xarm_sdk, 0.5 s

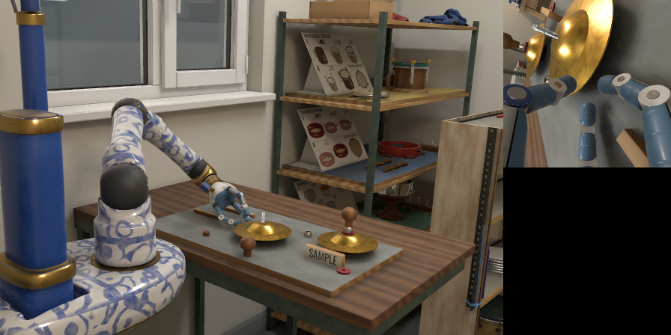R 491 11 909, -14 -91 -40, 6 40 -92, 25, tips 0 -21 146, 18 10 147, -17 11 146. Base. Camera -712 -1019 1433, 75 62 -23, 65 -76 3
arm.set_servo_cartesian([490.7, 11.5, 909.4, -113.6, -0.2, 171.0])
arm.set_gripper_position(151)
arm.move_thumb(0.0, -20.8, 146.4)
arm.move_index(17.8, 10.4, 146.8)
arm.move_middle(-17.3, 10.6, 146.2)
base.move(0.0, 0.0, 0.0)

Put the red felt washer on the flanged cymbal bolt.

arm.set_servo_cartesian([483.0, -13.4, 945.6, -136.2, -0.2, 187.2])
arm.set_gripper_position(298)
arm.move_thumb(0.0, -32.8, 146.4)
arm.move_index(28.8, 16.4, 146.8)
arm.move_middle(-28.3, 16.6, 146.2)
